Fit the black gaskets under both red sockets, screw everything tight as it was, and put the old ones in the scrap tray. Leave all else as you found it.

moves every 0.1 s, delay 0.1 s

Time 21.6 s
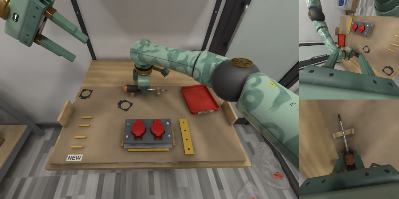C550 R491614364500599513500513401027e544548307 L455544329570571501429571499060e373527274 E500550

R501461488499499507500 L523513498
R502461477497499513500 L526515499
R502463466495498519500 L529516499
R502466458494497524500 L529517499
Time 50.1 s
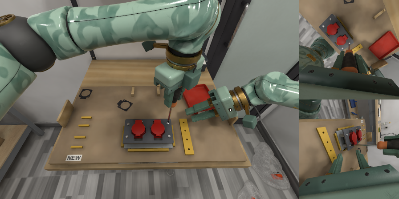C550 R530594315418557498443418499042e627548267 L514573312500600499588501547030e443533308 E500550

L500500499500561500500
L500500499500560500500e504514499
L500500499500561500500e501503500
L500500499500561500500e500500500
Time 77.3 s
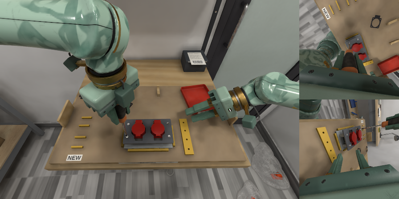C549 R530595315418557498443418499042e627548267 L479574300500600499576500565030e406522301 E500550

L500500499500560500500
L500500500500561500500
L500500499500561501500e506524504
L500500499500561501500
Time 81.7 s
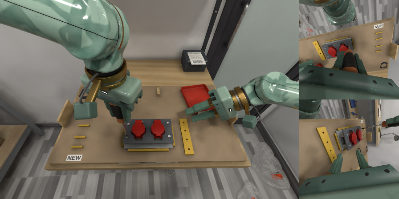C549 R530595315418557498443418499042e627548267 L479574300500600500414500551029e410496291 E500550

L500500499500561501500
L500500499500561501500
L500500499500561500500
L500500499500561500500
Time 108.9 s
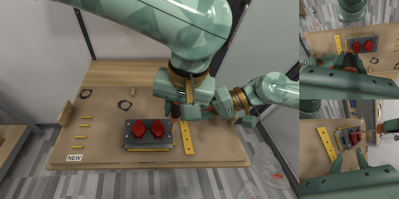C550 R530595315418557498443418499042e627548267 L514574300500600501409500541029e445497297 E500550

L500500500499560500500
L500500500499561500500
L500500499500561501500
L500499499501561501500
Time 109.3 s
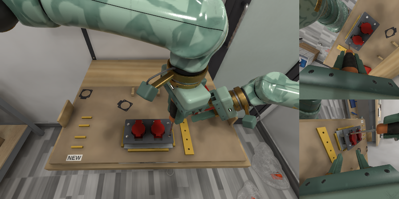C550 R530595315418557498443418499042e627548267 L514574300501600500474501597029e442509304 E500550

L500499499500561500500
L500500499500561500500e501530507
L500500499500560501500
L500500499500561501500e505529504
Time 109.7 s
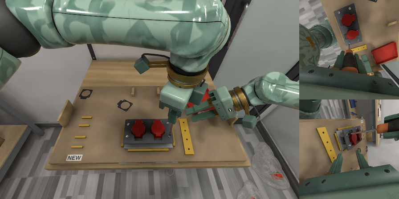C549 R530595315418557498443418499042e627548267 L514574300501600499559500580029e441521307 E500550

L500500499500561500500
L500500499500561500500
L499499500500560500500e508527500
L500499500500560501500
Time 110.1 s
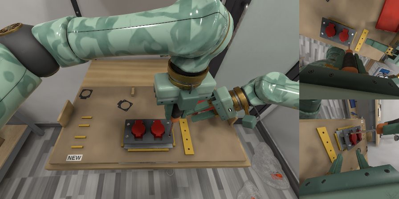C549 R530595315418557498443418499042e627548267 L514574300500600499600500493029e444536308 E500550

L500500499500561501500e506516499
L500500499500561500500e502505500
L500501499500560500500e500500500
L499502500500556500500
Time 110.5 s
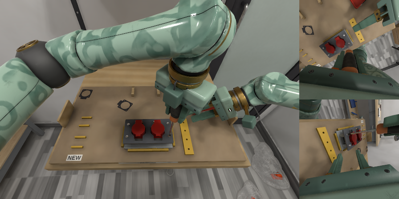C550 R530595315418557498443418499042e627548267 L514574300499600500557500418029e445540308 E500550

L500505499500536500500
L500507499500510500500
L500504499500479500500
L500503499500455499500
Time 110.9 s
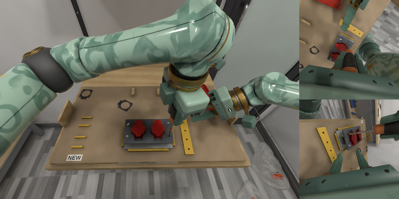C549 R530595315418557498443418499042e627548268 L514576301499600500540501408029e445542308 E500550

L500503499499443499500
L500503500499439500500e494477501
L500503499499437500500
L500503499500437500500
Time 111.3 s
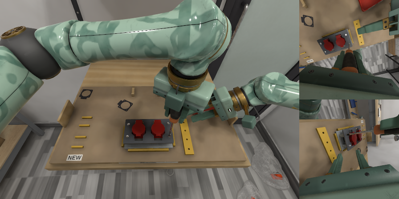C549 R530595315418557498443418499042e627548267 L514576301500600500591500459029e443534308 E500550

L500503499500438500500
L500503499499438500500e497477497
L500503499499438499500
L500503499499438499500
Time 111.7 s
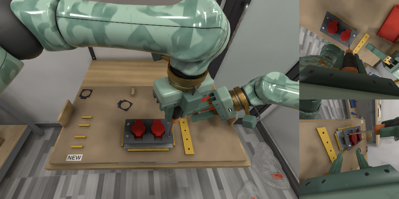C549 R530594315418557498443418499042e627548267 L514575300500600500584500555029e441519307 E500550

L500503499499437499500
L501503499499437500500
L501503499499437500500
L500503499500438499500
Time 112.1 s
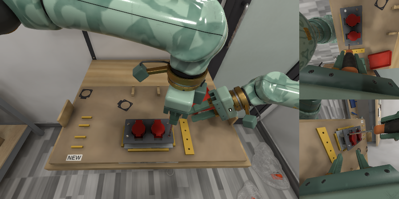C549 R530594315418557498443418499042e627548267 L514575300500600500520500598029e442510304 E500550

L500503499500438499500
L500503499500438499500
L500503499500437499500
L500503499500437499500
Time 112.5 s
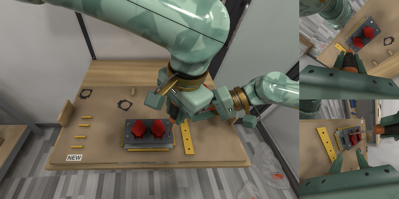C549 R530594315418557498443418499042e627548267 L514575300500600501437499577029e445498298 E500550

L500503500499438499500
L500503500499437499500e512483486
L500503499500437499500e507492493
L500503499500442499500e503498498
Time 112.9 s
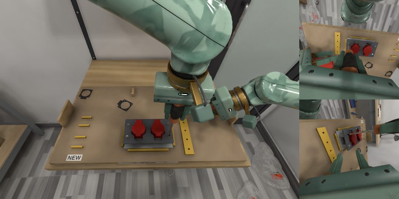C549 R530595315418557498443418499042e627548267 L514576300500600501400500499029e449489291 E500550

L500503500500462499500
hold
L500503499500496500500
hold
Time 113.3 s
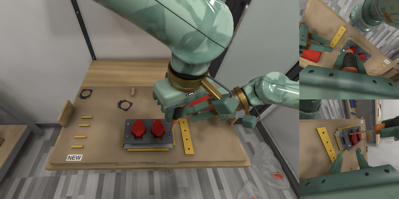C549 R530595315418557498443418499042e627548267 L514576300499600501410500456029e451487290 E500550

hold
L500498500499503500500
L500494500499510500500
L500494500499525500500
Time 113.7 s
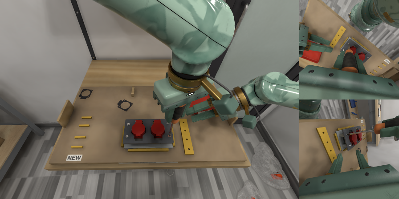C549 R530595315418557498443418499042e627548267 L514575300499600501409499459029e451487290 E500550

L499497499500539500500
L499499500500551500500
L500500500500558500500
L501500500500560500500
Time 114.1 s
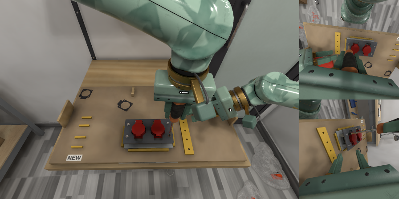C549 R530595315418557498443418499042e627548267 L514574300500600501402500520029e446493295 E500550

L500500499500560500500
L500500499500560501500
L500500500500561501500
L500499500500561501500
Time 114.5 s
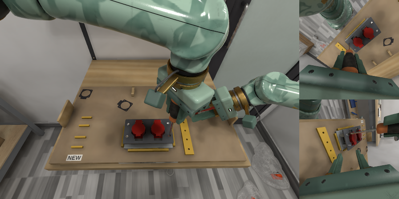C549 R530595315418557498443418499042e627548267 L514574300501600500453500588029e442506302 E500550

L500499500500561500500
L500500499500561500500e498532509
L500500499500560500500
L500500499500561501500
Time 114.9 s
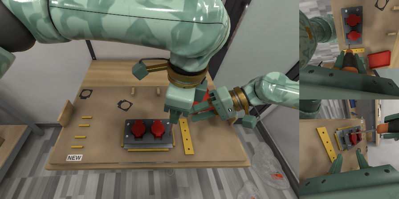C549 R530595315418557498443418499042e627548267 L514574300501600499550500587029e441522307 E500550

L500500499500561501500
L500500499500561500500e505529503
L500499499500561500500
L500499499500561500500e506528501
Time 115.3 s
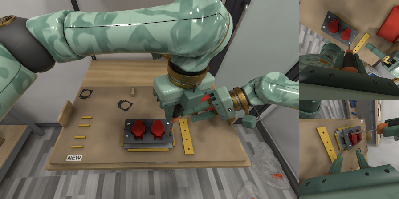C549 R530595315418557498443418499042e627548267 L514574300500600499597500526029e442530308 E500550

L500500499500560501500
L500500499500560501500e506516499
L500500500500561500500e502505499
L500501500500561500500e500500500
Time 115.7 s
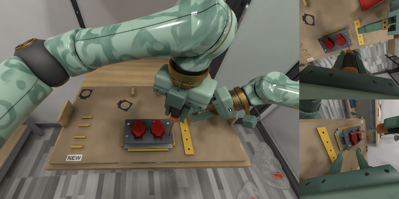C550 R530595315418557498443418499042e627548267 L514574300499600499581500441029e445539308 E500550

L499503499500557500500
L500504499500536500500
L500506500500510500500
L500504499500479500500
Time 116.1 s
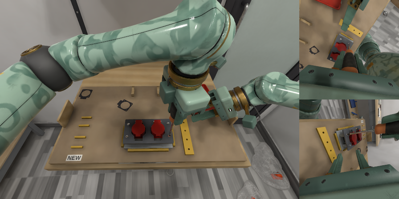C549 R530595315418557498443418499042e627548267 L514575300499600500530500405029e446542308 E500550

L500504499500455499500
L500503499499443500500
L500503500499439500500e495478500
L500503499499438500500
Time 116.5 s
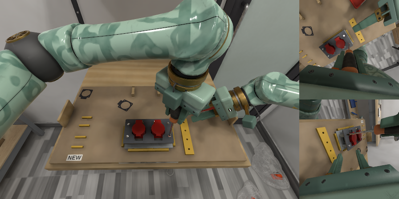C549 R530595315418557498443418499042e627548267 L514576301500600500586500449029e443534308 E500550

L500503499500438500500
L500503499500438500500
L500503499499437500500
L500503499499437499500e497477496
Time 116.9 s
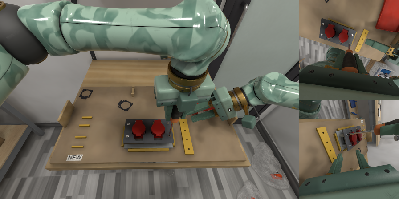C549 R530595315418557498443418499042e627548268 L514576301500600500594500535029e442522307 E500550

L500503499500437499500
L500503499499438499500
L500503499499437500500
L500503499499437500500
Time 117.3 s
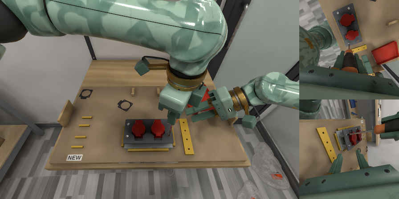C549 R530595315418557498443418499042e627548267 L514576301501600500542500591029e442514305 E500550

L500503499500438500500
L500503499500438499500
L500503499500438499500
L500503499500438499500
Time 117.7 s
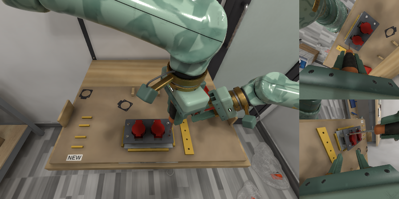C549 R530595315418557498443418499042e627548268 L514576300501600501455500589029e444501300 E500550

L500503499499437499500
L500503499499437499500
L500503499500437499500e511485487
L500503499500438500500e506495495
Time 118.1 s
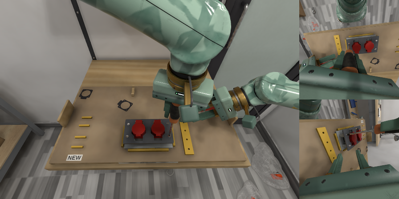C549 R530595315418557498443418499042e627548267 L514576300500600501402500521029e448490293 E500550

L500503500500442499500e504498497
L499503500499462499500
hold
L500503499500496500500
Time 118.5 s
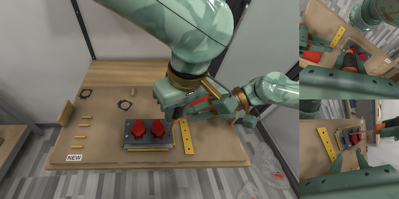C549 R530595315418557498443418499042e627548267 L514575300500600501410500457029e450488290 E500550

hold
hold
L500498500499503500500
L499494500499510500500
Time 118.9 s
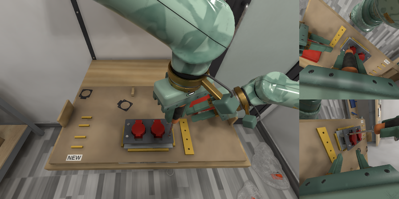C549 R530595315418557498443418499042e627548267 L514575300499600501410500457029e451487290 E500550

L500494499500524500500
L500497499500539500500
L500499500500551500500
L500500501500558500500
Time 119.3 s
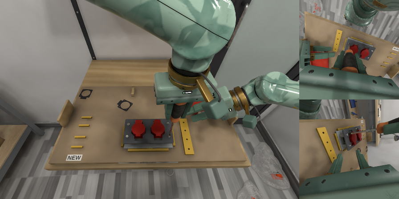C549 R530594315418557498443418499042e627548267 L514574300500600501400500509029e446493295 E500550

L500500500500560500500
L500500499500560501500
L500500499500561501500
L500500500500561501500
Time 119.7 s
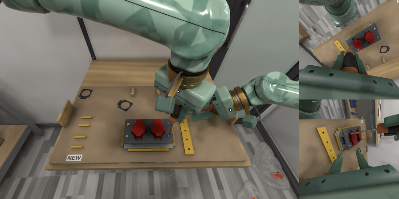C549 R530594315418557498443418499042e627548267 L514574300501600500435500576029e443503301 E500550

L500500500500560500500
L500499499500560500500
L500499499500561501500
L500500499500561501500
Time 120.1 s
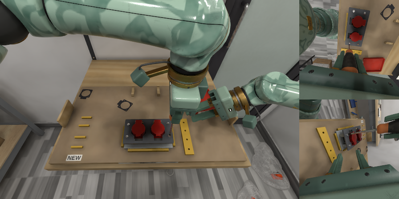C549 R530595315418557498443418499042e627548267 L514573300501600500530500595029e441517306 E500550

L500500499500561501500e502531506
L500500499500560500500
L500500499500560500500
L500500499500561500500
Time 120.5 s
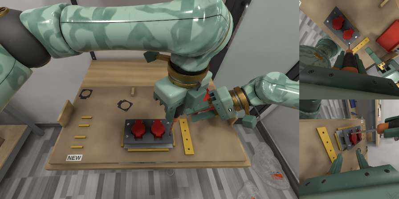C549 R530595315418557498443418499042e627548267 L514574300501600499593500537029e442530308 E500550

L500499499500561501500e506527501
L500499500500561501500
L500500500500561500500e506517499
L500500499500561500500e502505499
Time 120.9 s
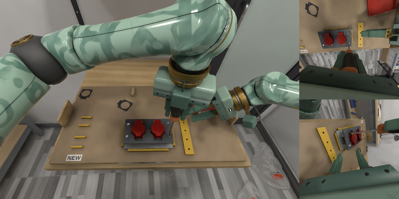C550 R530595315418557498443418499042e627548267 L514573300500600499587500451029e445539308 E500550

L499501499500561500500e500500500
L500502499500557501500
L500505500500536500500
L500506500500510500500
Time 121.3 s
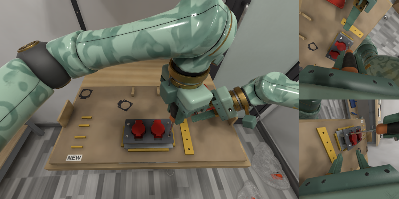C549 R530595315418557498443418499042e627548267 L514574300499600500533500406029e446540308 E500550

L499504499500479500500
L500504499500455499500
L500503499500443500500
L500503499499439500500e494477500
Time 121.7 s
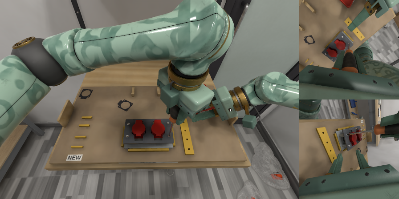C549 R530595315418557498443418499042e627548267 L514575300500600500565500424029e445539308 E500550

L500503499499437500500
L500503499500437500500
L500503499500437500500e496477498
L500503499499438499500
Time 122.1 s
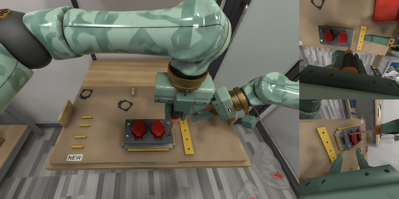C549 R530595315418557498443418499042e627548268 L514576301500600500600500503029e442528308 E500550

L500503500499438499500
L500503499499437499500
L500503499500437500500
L500503499500438500500
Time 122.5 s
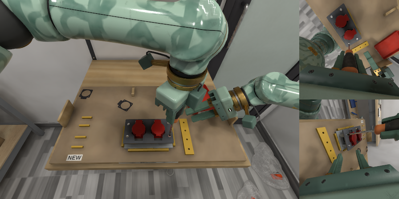C549 R530595315418557498443418499042e627548267 L514575301501600500560499580029e441517306 E500550

L500503499499438499500
L500503499499437499500
L500503499500437499500
L500503499500438500500
